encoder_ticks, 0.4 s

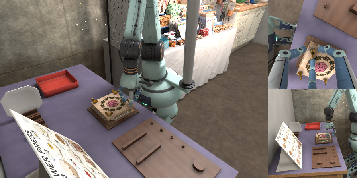R joints -30 -3 133 -9 40 42, 263 153 68, 1 0 -100, 99 -10 1, 38, tips 0 -27 147, 24 14 146, -23 14 147. Torso joints 149. Base. Camera 690 650 560, -56 -62 -54, -75 66 1
1710,2018,3561,1942,2499,2529,38,0,-27,147,24,14,146,-23,14,147,149,0,0,2048

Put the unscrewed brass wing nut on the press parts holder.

1710,2027,3556,1941,2499,2349,23,0,-18,147,17,10,146,-16,9,147,149,0,0,2048
